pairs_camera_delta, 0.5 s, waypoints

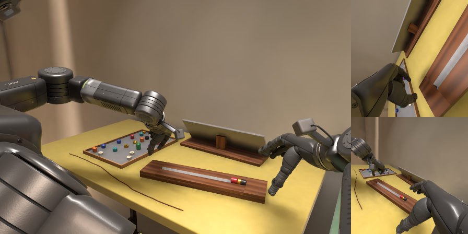R 212 119 588, -46 69 57, 12 -58 80, 96, tips 15 -12 123, 21 106 124, 4 106 125, -13 107 122, -28 104 102. L -68 108 870, -36 78 51, -55 26 -79, 22, tips 15 -22 125, 15 -73 126, 6 -44 74, -10 -41 66, -22 -39 59. Base. Camera 407, 0 -96 -27

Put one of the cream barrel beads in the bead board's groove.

R: position x=+0 y=+0 z=+0 | L: position x=-93 y=+9 z=+57 rotation rx=+12.4 ry=-2.4 rz=+21.4 thumb thumb_x=+0 thumb_y=+0 thumb_z=+0 index index_x=+0 index_y=+0 index_z=+0 middle middle_x=+0 middle_y=+0 middle_z=+0 ring ring_x=+0 ring_y=+0 ring_z=+0 little little_x=+0 little_y=+0 little_z=+0 | base forward=+0 left=+0 turn_left=+0.0
